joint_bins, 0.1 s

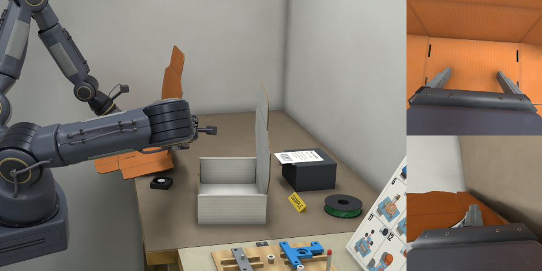R joints 31 64 54 98 7 13 0, 554 39 928, 32 88 -35, -12 -33 -94, 0. L joints -13 27 -22 127 -40 -12 13, 482 192 871, 59 -21 -78, -33 -94 0, 109. Torso joints 477. Base. Camera -162 -1395 1459, 47 82 -32, 87 -49 0

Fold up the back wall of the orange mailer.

130 133 130 135 127 120 125 0 128 128 128 128 128 128 128 254 128 128 128 128
